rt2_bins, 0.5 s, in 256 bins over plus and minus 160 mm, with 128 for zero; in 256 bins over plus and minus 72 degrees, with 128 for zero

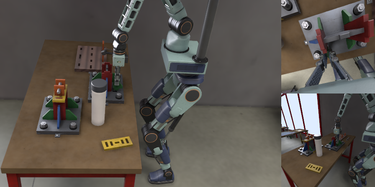R 371 153 837, 0 0 -100, 1 -100 0, 9. Base. Camera 457 1716 1839, -12 -82 -56, -99 8 10

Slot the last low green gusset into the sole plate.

0 132 128 124 128 128 128 255 128 128 128
